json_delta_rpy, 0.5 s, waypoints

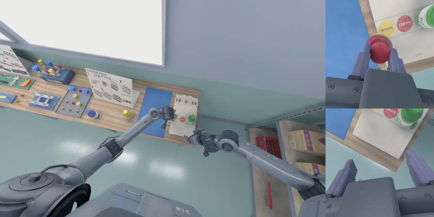R 367 -148 230, 28 25 -93, 67 -74 0, 94. L 474 17 176, 29 -11 -95, -37 -93 -1, 35. Base. Head 15 69. Camera 214 15 970, 35 10 -93, 27 -96 0

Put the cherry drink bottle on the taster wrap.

{"right": {"position": {"x": 0.0, "y": 0.2, "z": 0.0}, "rotation": {"roll": 0.1, "pitch": 0.0, "yaw": 0.0}}, "left": {"position": {"x": 39.2, "y": -90.4, "z": -18.7}, "rotation": {"roll": -0.5, "pitch": -0.3, "yaw": -13.0}, "grip": 0.27}, "base": {"forward": -0.2, "left": -0.2, "turn_left": 0.0}, "head": {"pan": 0.1, "tilt": 0.0}}
